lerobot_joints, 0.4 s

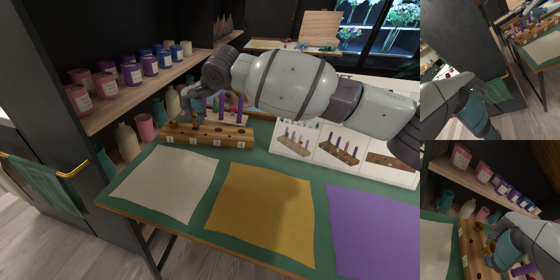R joints 121 25 -81 92 63 -61 26, 853 102 96, 13 -1 -99, 72 68 8, 21, tips 22 37 152, 30 78 154, 6 79 154. L joints -2 55 75 129 82 -94 5, 409 600 154, 0 0 -100, -100 0 0, 119, tips 21 13 152, 30 -130 154, 6 -130 154. Torso joints 283. Base. Head 4 37. Camera 264 6 446, 80 5 -60, 7 -100 0
{"right_j1.pos": 121.5, "right_j2.pos": 24.6, "right_j3.pos": -81.4, "right_j4.pos": 91.6, "right_j5.pos": 63.5, "right_j6.pos": -60.6, "right_j7.pos": 26.2, "right_grip.pos": 18, "right_thumb_x.pos": 21.6, "right_thumb_y.pos": 37.3, "right_thumb_z.pos": 152.4, "right_index_x.pos": 30.3, "right_index_y.pos": 78.3, "right_index_z.pos": 154.2, "right_middle_x.pos": 5.5, "right_middle_y.pos": 79.5, "right_middle_z.pos": 153.6, "left_j1.pos": -1.7, "left_j2.pos": 55.1, "left_j3.pos": 75.4, "left_j4.pos": 129.1, "left_j5.pos": 82.0, "left_j6.pos": -94.0, "left_j7.pos": 5.0, "left_grip.pos": 100, "left_thumb_x.pos": 21.4, "left_thumb_y.pos": 13.5, "left_thumb_z.pos": 151.9, "left_index_x.pos": 29.9, "left_index_y.pos": -129.6, "left_index_z.pos": 153.6, "left_middle_x.pos": 5.7, "left_middle_y.pos": -130.1, "left_middle_z.pos": 154.5, "t1.pos": 283.0, "forward.pos": 0.0, "left.pos": 0.0, "turn_left.pos": 0.0, "pan.pos": 4.0, "tilt.pos": 37.0}

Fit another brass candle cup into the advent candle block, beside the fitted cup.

{"right_j1.pos": 120.3, "right_j2.pos": 23.7, "right_j3.pos": -81.8, "right_j4.pos": 89.8, "right_j5.pos": 62.2, "right_j6.pos": -59.1, "right_j7.pos": 25.7, "right_grip.pos": 5, "right_thumb_x.pos": 22.6, "right_thumb_y.pos": 47.4, "right_thumb_z.pos": 150.4, "right_index_x.pos": 29.3, "right_index_y.pos": 71.4, "right_index_z.pos": 152.3, "right_middle_x.pos": 5.6, "right_middle_y.pos": 74.8, "right_middle_z.pos": 151.6, "left_j1.pos": -1.7, "left_j2.pos": 55.0, "left_j3.pos": 75.3, "left_j4.pos": 129.1, "left_j5.pos": 82.0, "left_j6.pos": -93.9, "left_j7.pos": 5.0, "left_grip.pos": 100, "left_thumb_x.pos": 21.4, "left_thumb_y.pos": 13.5, "left_thumb_z.pos": 151.9, "left_index_x.pos": 29.9, "left_index_y.pos": -129.6, "left_index_z.pos": 153.6, "left_middle_x.pos": 5.7, "left_middle_y.pos": -130.1, "left_middle_z.pos": 154.5, "t1.pos": 283.5, "forward.pos": 0.1, "left.pos": 0.0, "turn_left.pos": 0.0, "pan.pos": 4.0, "tilt.pos": 37.0}
